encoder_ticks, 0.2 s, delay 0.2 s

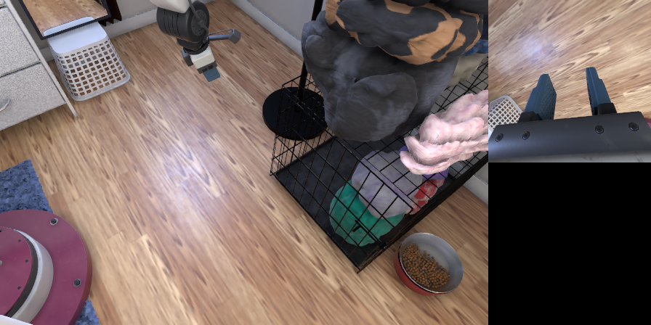R joints -46 38 30 95 -23 -2 43, 597 596 515, 22 24 -95, 45 -88 -12, 42. Camera 810 -131 1138, -9 56 -82, 99 16 1
1527,2477,2385,3133,1792,2028,2532,42

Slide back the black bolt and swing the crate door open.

1623,2508,2407,3135,1701,1844,2400,42
